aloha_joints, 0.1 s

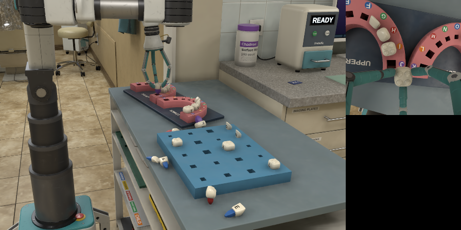R joints 92 17 -96 99 -97 88 0, 450 45 94, 9 -8 -99, -13 -99 7, 30, tips 0 -22 198, 19 11 199, -18 10 199. Torso joints 364. Base. Camera 66 -1328 527, 29 88 -37, 95 -31 2
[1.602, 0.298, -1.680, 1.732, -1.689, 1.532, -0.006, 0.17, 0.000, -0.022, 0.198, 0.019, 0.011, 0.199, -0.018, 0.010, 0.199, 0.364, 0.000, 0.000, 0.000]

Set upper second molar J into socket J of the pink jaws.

[1.594, 0.232, -1.679, 1.669, -1.693, 1.524, 0.003, 0.08, 0.000, -0.010, 0.195, 0.005, 0.001, 0.195, -0.004, 0.000, 0.194, 0.365, 0.000, 0.000, 0.000]
